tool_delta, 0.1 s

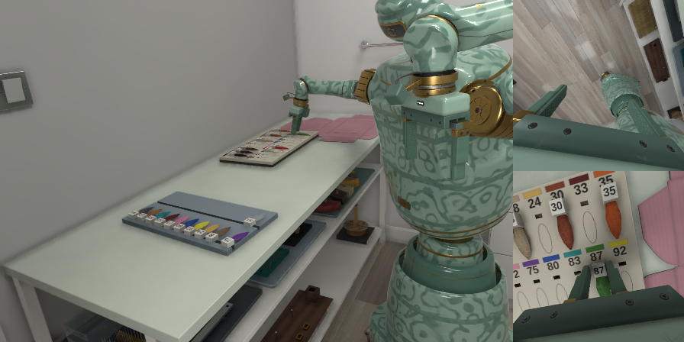R 138 443 1773, -22 97 13, 52 0 86, 29. L 282 240 645, 4 100 1, -26 0 97, 110. Base. Camera 490, -3 33 94, 100 10 0

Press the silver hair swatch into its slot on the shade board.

R505494482500500499500 L500500500 B500500500
